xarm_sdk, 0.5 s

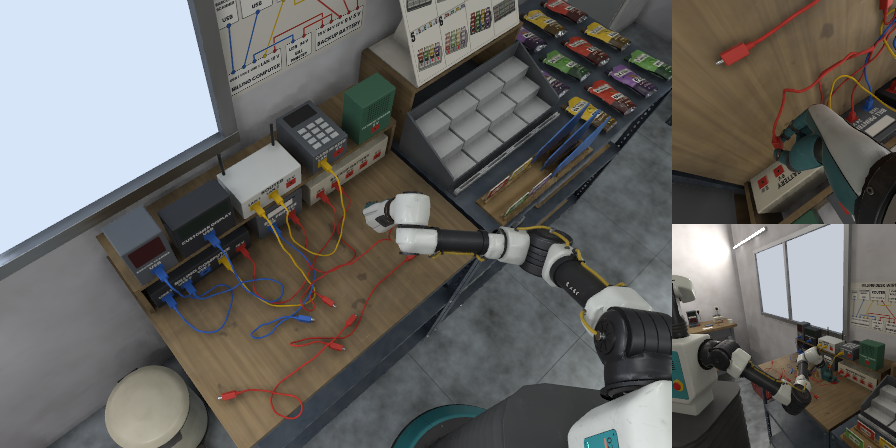R 406 -596 893, -3 -86 -51, 56 41 -72, 1, tips 15 36 124, 18 59 127, 7 45 63, -10 43 56, -22 41 51. Base. Camera 502 108 1967, 2 -51 -86, -99 -12 5
arm.set_servo_cartesian([405.8, -596.3, 893.4, -125.3, 28.0, 159.7])
arm.set_gripper_position(5)
arm.move_thumb(15.3, 36.3, 124.4)
arm.move_index(17.9, 58.5, 126.8)
arm.move_middle(6.7, 45.2, 62.9)
arm.move_ring(-10.0, 43.0, 55.7)
arm.move_little(-21.8, 41.5, 51.0)
base.move(0.0, 0.0, 0.0)

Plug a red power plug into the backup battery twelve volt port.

arm.set_servo_cartesian([455.2, -653.5, 870.2, -142.0, 33.5, 161.6])
arm.move_thumb(18.2, 63.3, 112.3)
arm.move_index(21.7, 29.1, 112.4)
arm.move_middle(6.7, 44.7, 62.8)
arm.move_ring(-10.4, 42.4, 55.8)
arm.move_little(-21.2, 40.8, 51.3)
